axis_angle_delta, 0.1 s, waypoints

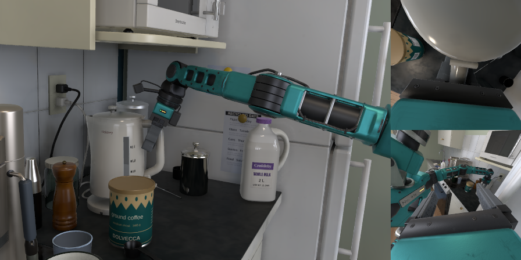R 315 -96 440, -25 97 -7, 90 26 36, 94. L 553 624 182, 13 34 -93, 91 -41 -3, 26. Camera -477 933 443, 90 -39 -20, -39 -92 6

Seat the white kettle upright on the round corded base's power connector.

right position: -0.1 -0.2 0.0; rotation: 0.77 -0.64 0.08 0.1
left position: 0.1 0.1 0.8; rotation: 0.91 -0.41 0.03 2.0; gripper: 0.0
